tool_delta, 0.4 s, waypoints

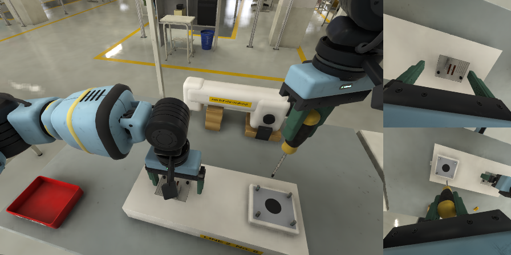R 194 232 226, 0 100 0, -97 0 -23, 29. L -37 422 222, 1 100 -2, -98 2 20, 104. Base. Head 6 45. Camera 526, 0 70 71, 100 0 0

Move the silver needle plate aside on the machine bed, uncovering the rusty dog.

R499502500500500500471 L501497502497499504500 B500500500
